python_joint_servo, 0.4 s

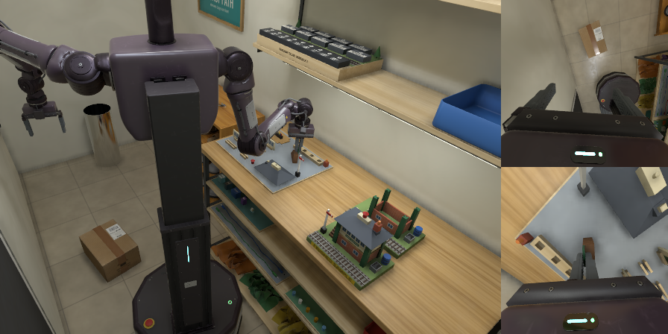R joints -8 10 51 95 59 -104 89, 206 -578 75, -1 0 -100, 30 95 0, 5. L joints -48 121 12 95 -48 17 118, 436 462 173, 0 0 -100, 0 -100 0, 110. Torso joints 860. Base. Camera -986 87 941, 76 -28 -59, -31 -95 5
right.servo_j([-0.138, 0.174, 0.882, 1.652, 1.037, -1.819, 1.552])
right.gripper.move(0.005)
left.servo_j([-0.845, 2.114, 0.214, 1.663, -0.839, 0.290, 2.068])
left.gripper.move(0.110)
torso.move(0.860)
base.move(0.000, 0.000, 0.000)

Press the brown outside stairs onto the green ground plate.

right.servo_j([-0.147, 0.169, 0.887, 1.672, 1.032, -1.822, 1.538])
right.gripper.move(0.000)
